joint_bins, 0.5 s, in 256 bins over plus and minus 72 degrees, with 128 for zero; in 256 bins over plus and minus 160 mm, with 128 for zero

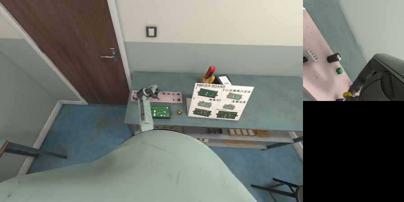R joints -21 19 71 -39 -57 16, 702 110 70, 13 -48 -87, 99 15 7, 0, tips 20 43 149, 22 66 151, 8 54 76, -14 51 67. Torso joints 790. Base. Camera 98 16 936, 52 12 -84, 23 -97 0

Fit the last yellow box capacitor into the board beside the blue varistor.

113 101 164 124 112 135 0 128 128 128 128 128 128 128 128 128 128 128 128 128 128 128 128
